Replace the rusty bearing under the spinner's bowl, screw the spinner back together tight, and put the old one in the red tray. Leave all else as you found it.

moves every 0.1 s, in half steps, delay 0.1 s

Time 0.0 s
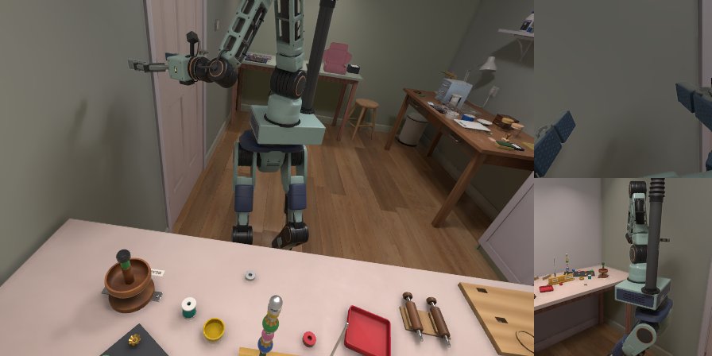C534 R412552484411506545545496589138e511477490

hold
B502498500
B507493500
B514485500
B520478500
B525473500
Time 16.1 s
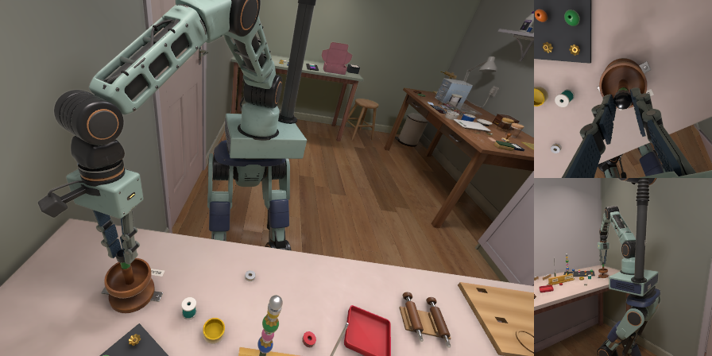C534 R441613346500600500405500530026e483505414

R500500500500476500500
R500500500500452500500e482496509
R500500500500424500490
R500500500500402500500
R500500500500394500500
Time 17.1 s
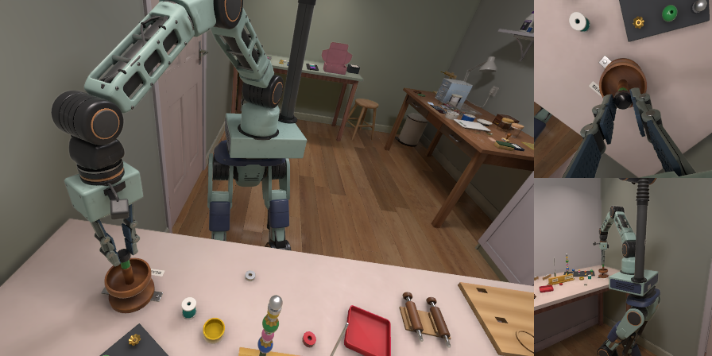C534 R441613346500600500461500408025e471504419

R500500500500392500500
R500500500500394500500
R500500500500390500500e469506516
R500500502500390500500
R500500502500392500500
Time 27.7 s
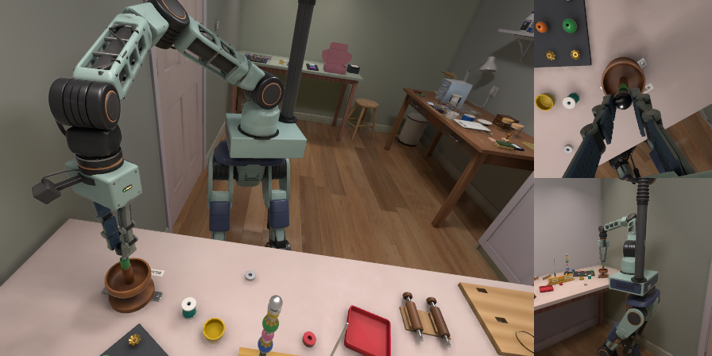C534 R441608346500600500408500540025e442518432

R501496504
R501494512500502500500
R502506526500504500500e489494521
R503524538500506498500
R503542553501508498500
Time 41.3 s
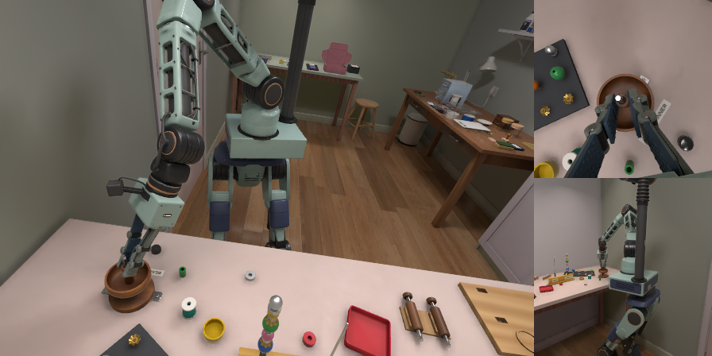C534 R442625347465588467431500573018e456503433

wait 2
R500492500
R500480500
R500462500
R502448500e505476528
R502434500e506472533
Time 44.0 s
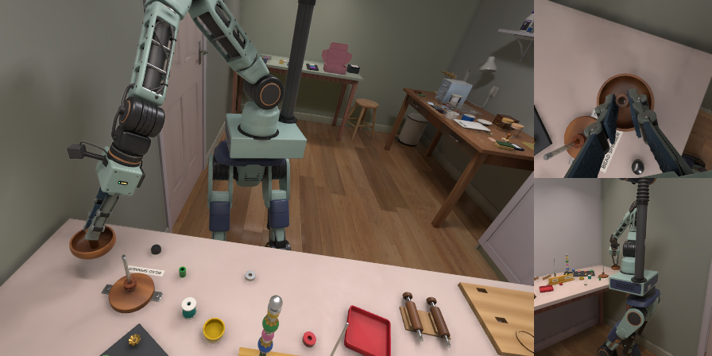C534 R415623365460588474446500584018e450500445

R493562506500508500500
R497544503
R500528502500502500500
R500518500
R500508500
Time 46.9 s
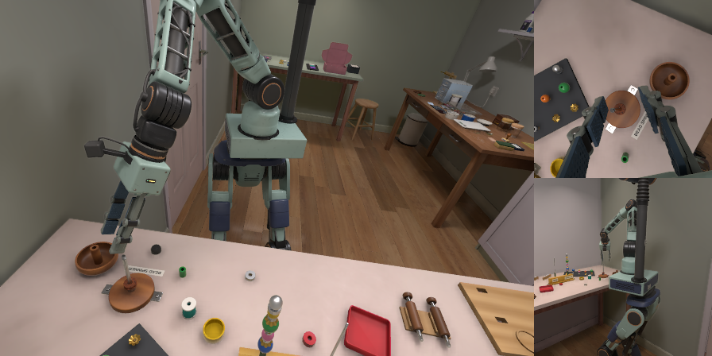C534 R439608349466589471435500576050e457496441

R519574485501492498500
R509576494500494498500
R504562499
R500540502e490522484
R500526500
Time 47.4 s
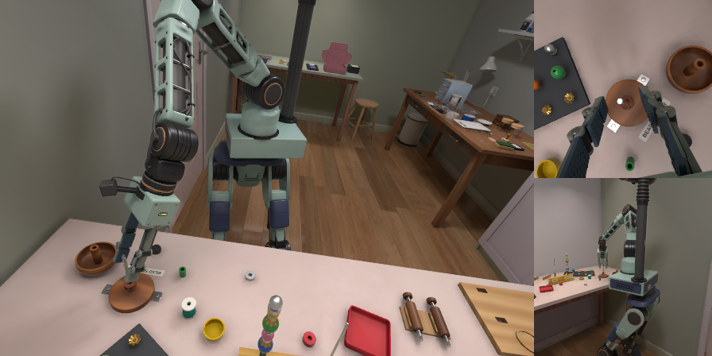C534 R442626347468590470432500573050e454504433

R500512500
hold
R500498500500498500500
hold
R500500500
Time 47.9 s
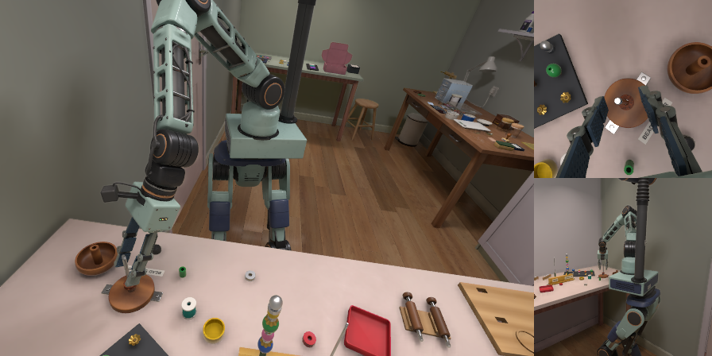C534 R442627347468590469431500572050e454505432

R500502500500500500492
R500508502
R500516500
R500528500
R500536500
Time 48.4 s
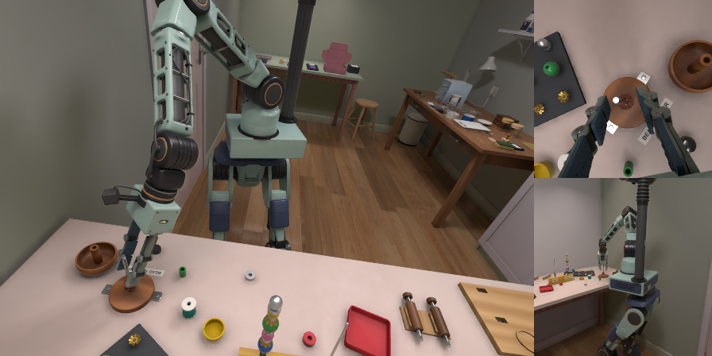C534 R442631347468590469431500572042e454507430

R500532500
R500522500
R500510500
hold
hold
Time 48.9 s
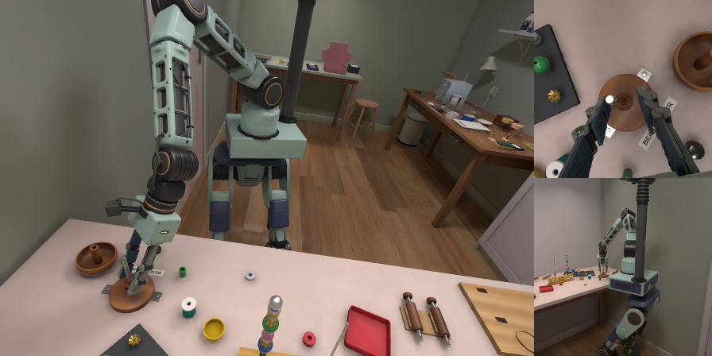C534 R442636347468590469431500572042e453509428

R500500500500500500479
hold
hold
hold
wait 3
R500500500
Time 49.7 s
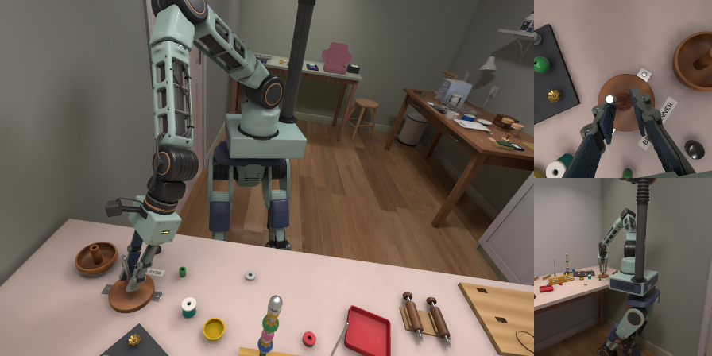C534 R442636347468590469431500572025e453509428

hold
R500500500500500500494
hold
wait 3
R500490500
R500478500
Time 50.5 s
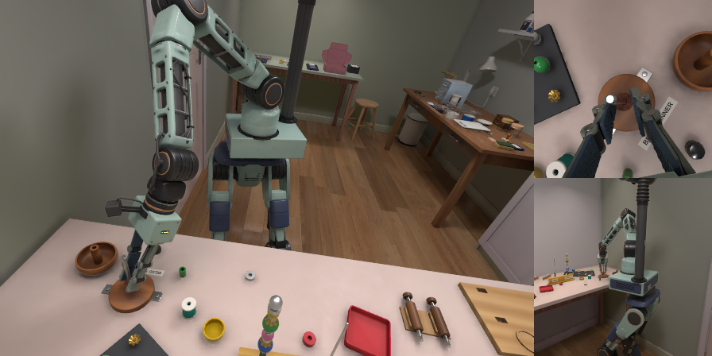C534 R442635347468590469431500572025e453509428

R500458500e501480520
R500442500e505472528
R500430500e510466533
R500424500e511464534
R500426500e511466534
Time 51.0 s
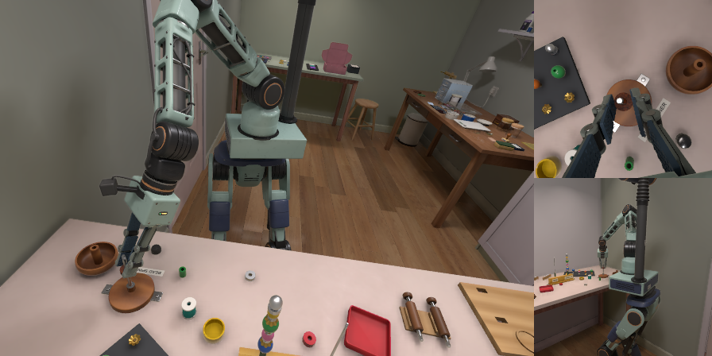C534 R442619347468590469431500572025e455501436

R500436500e511472528
R500456500e507484519
R500472498
R500488498
hold
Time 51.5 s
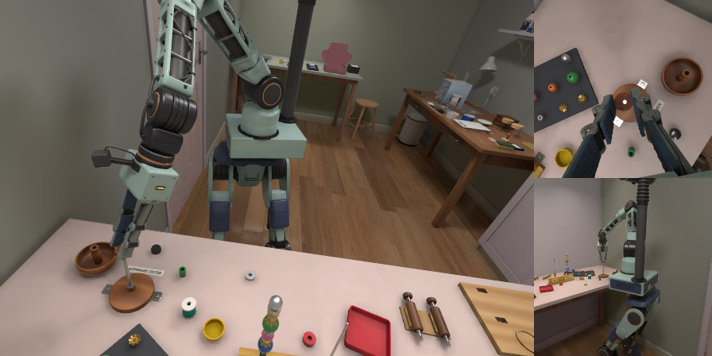C534 R442608347468590469431500572025e457496441

hold
hold
R507496502
R513494503
R530500505500498500500
R547514507500494500500
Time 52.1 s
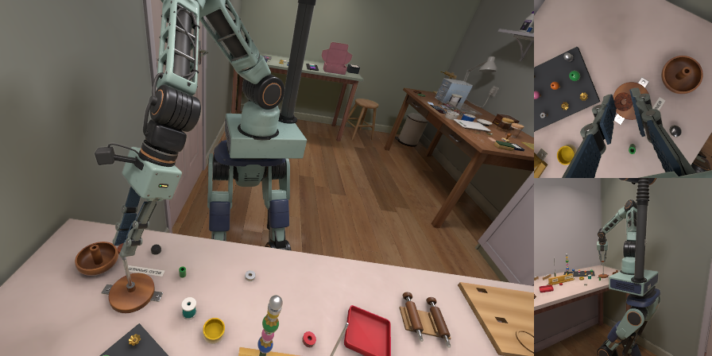C534 R445608347469590469430500572025e459495441

R562528507500494500500
R575540510500492500500
R579548511500492500500e518506471
R579552511500492500500e514514466
R579556511502490500500
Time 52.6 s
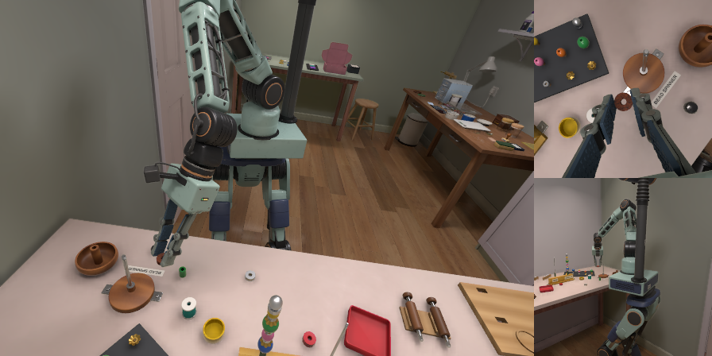C534 R465619350470589467425500567025e464496434

R580558513502490500500
R578560514500490500500
R573560511500492498500e513532453
R562558509500492498500e507538455
R551552508500492500500e506538459
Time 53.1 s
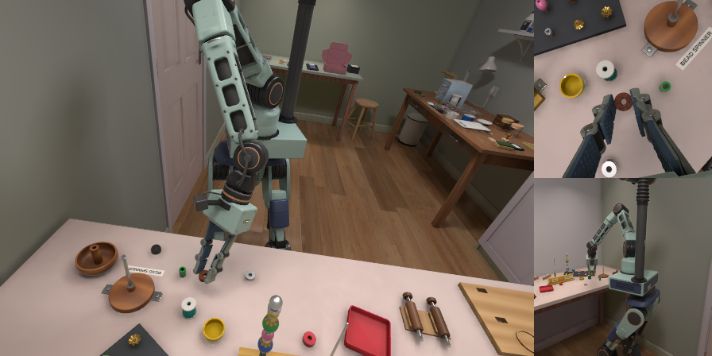C534 R485635353474590464420500560025e469504421

R534544506
R517534502502498500500
R504524501
R500516502500498498500
R500508500
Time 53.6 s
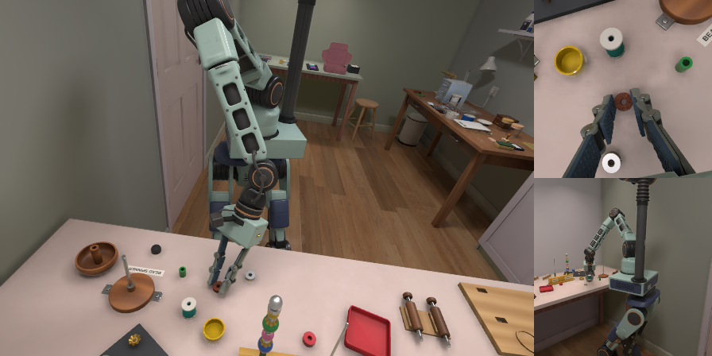C534 R490644354475590464418500558025e470510415

R500502500500500500500
R500500500
hold
R498500500500500500517
hold
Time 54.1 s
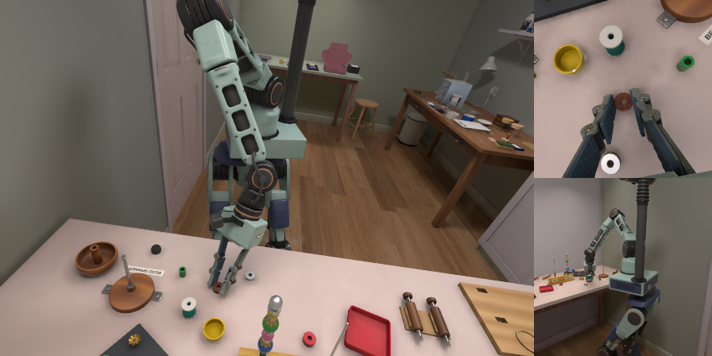C534 R490644354475590464418500558025e470510415

R500500500
hold
hold
hold
R502492501
R507480502500498500500
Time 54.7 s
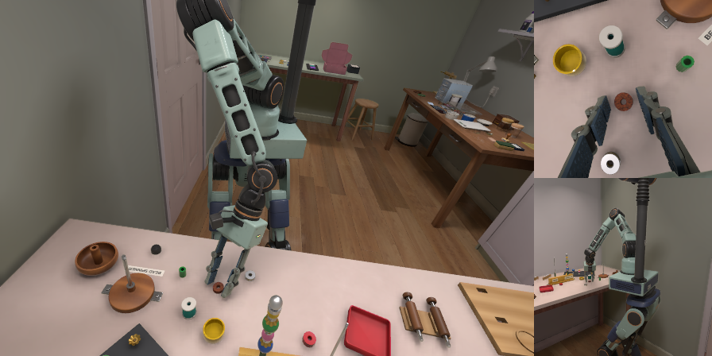C534 R490643354475590464418500558042e470510415

R519466510500494500500
R533456519502492500518
R550448529502492500500
R564450534502490500500e526458529
R562468534504490499500
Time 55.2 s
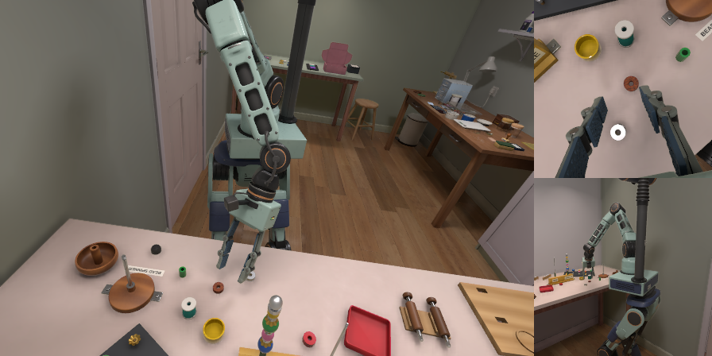C534 R501631360478590463414500551060e476499422

R551486531503492497500
R533504519
R516514508500496500500
R504512501
hold
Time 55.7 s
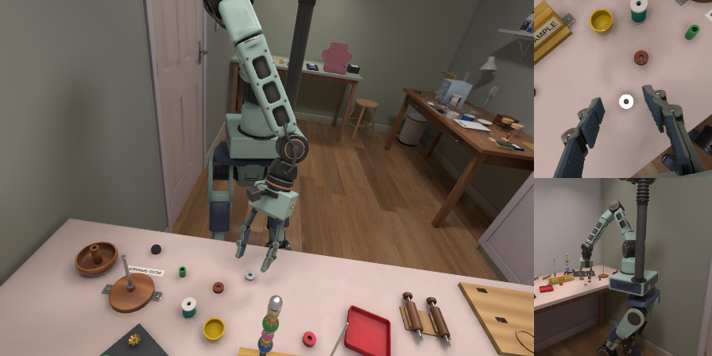C534 R509631364480591463412500547060e479498422

hold
R500506500500500500482
R500512498
R500524498
R500536498
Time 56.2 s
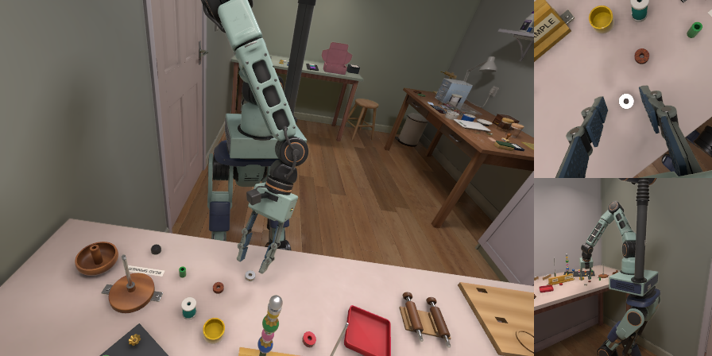C534 R509634364480591463412500547042e479501419

R500540500
R500538500e489532474
R498528500
R498516500
R500506502
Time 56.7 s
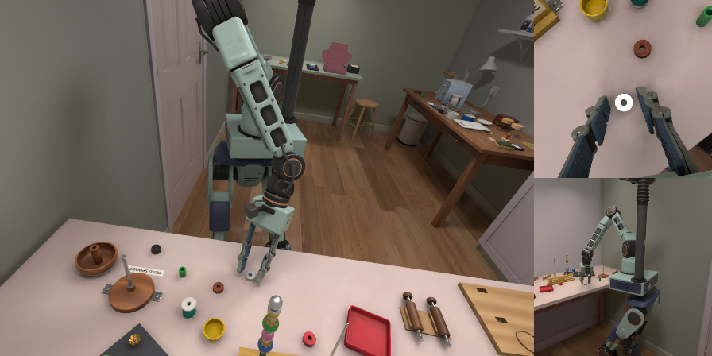C534 R509643364480591463412500547042e477508413

R500502500
hold
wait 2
R500504500
R500508500
R500510500
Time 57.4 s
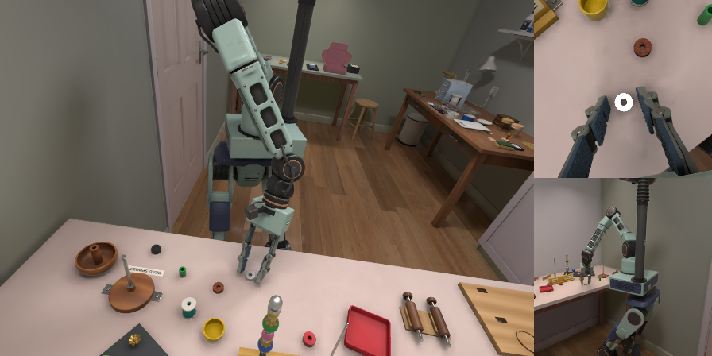C534 R509644364480591463412500547042e477509413

R500512500
R500500500
hold
hold
hold
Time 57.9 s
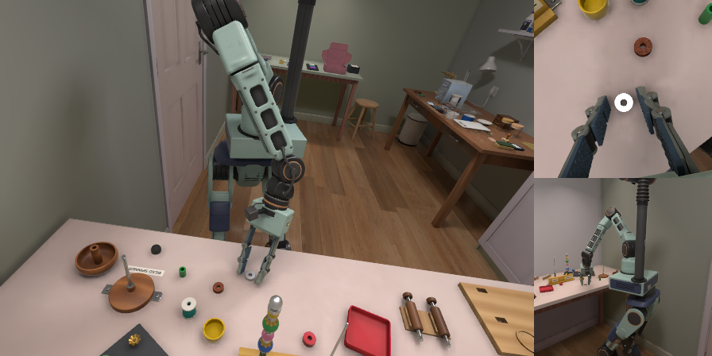C534 R509644364480591463412500547042e477509413

hold
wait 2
R500498500502500500478
hold
R500500500
hold
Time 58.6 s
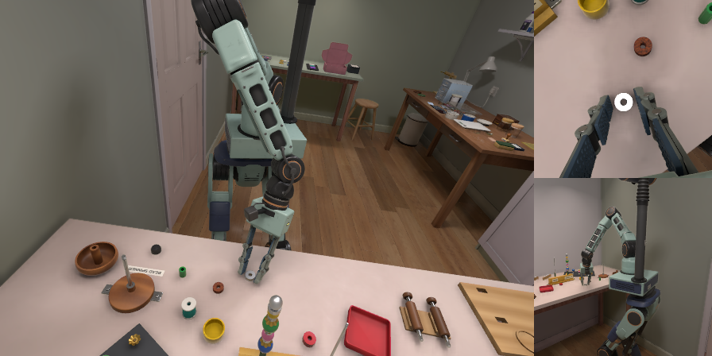C534 R509644364481591464412500547026e477508413

hold
hold
R500500500500500500493
R500500500500500500504
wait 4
R498492500500502500500
R496482499
R484468496500504500500
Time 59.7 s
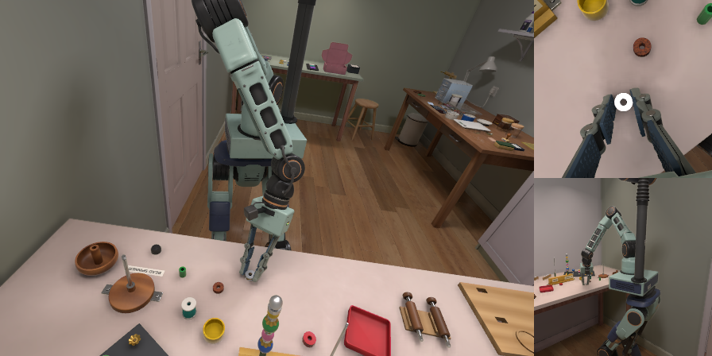C534 R508642364480591464412500548025e477507414

R471458493500506500500
R453448487500508500500
R436444483500510500500e480460552
R425444479500510500500e474464554
R419446479498512500500e478470551
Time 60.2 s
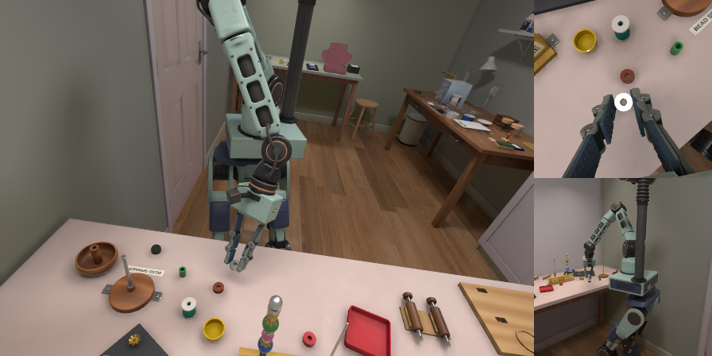C534 R494628360477591466416500555025e473496427

R418450477498512500500e479476547
R414452476500512500500e477482541
R410456477500512500500e476488535
R412460478499510502500e475494531
R410462477499510502500
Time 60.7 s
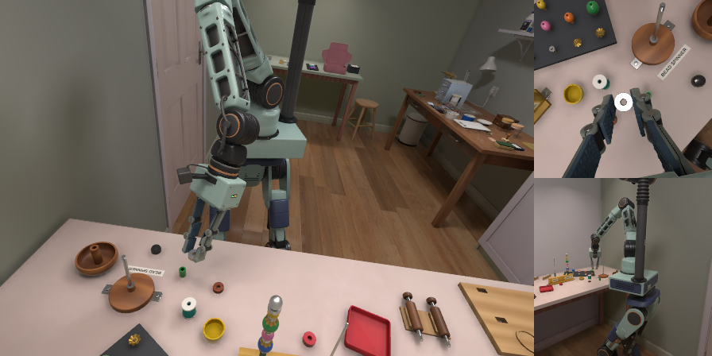C534 R470615354474591468423500564025e467492438

R410464477500512500500
R412468477500512500500
R416474477500510500500
R425482481499508502500
R443492485499506502500
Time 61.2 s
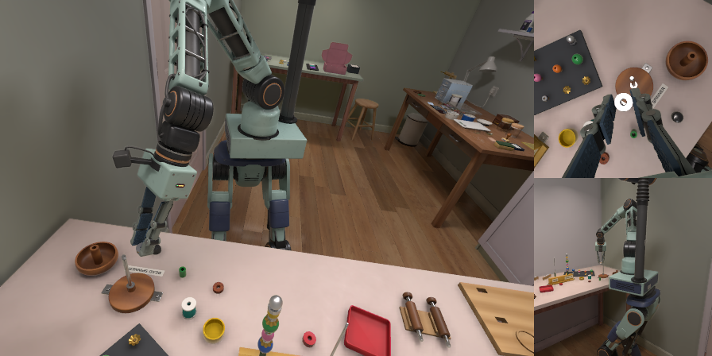C534 R447608348471591471429500571025e459495441

R461500491500506502500
R480506495
R493506498
R500502498498500500500
hold
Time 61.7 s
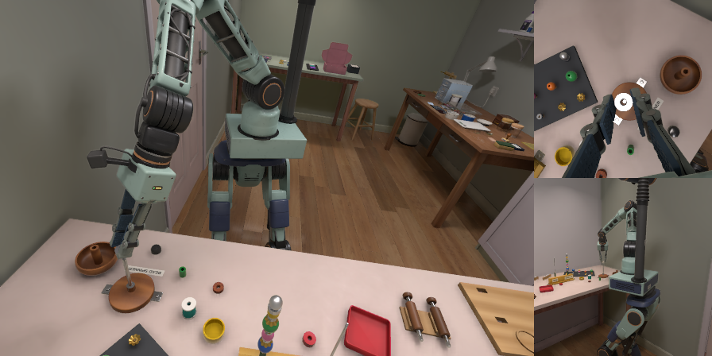C534 R442608347470591471431500573025e457496440

hold
R499506502e492506500
R498512500
R500518500
R502520500
